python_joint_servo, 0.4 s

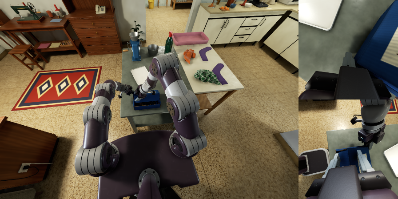R joints -14 44 13 102 -94 -26 22, 486 15 163, 19 49 -85, 98 -4 19, 56. L joints -4 78 13 50 -121 -37 68, 623 37 44, 23 -53 -82, -92 -38 -1, 0. Torso joints 796. Base. Camera 11 -11 857, 52 -9 -85, -17 -99 0
right.servo_j([-0.241, 0.763, 0.220, 1.784, -1.637, -0.449, 0.383])
right.gripper.move(0.056)
left.servo_j([-0.066, 1.354, 0.228, 0.880, -2.108, -0.642, 1.180])
left.gripper.move(0.000)
torso.move(0.796)
base.move(0.000, 0.000, 0.000)

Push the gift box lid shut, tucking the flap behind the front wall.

right.servo_j([-0.252, 0.800, 0.355, 1.716, -1.398, -0.445, 0.130])
right.gripper.move(0.055)
left.servo_j([-0.066, 1.356, 0.226, 0.878, -2.110, -0.644, 1.183])
left.gripper.move(0.003)
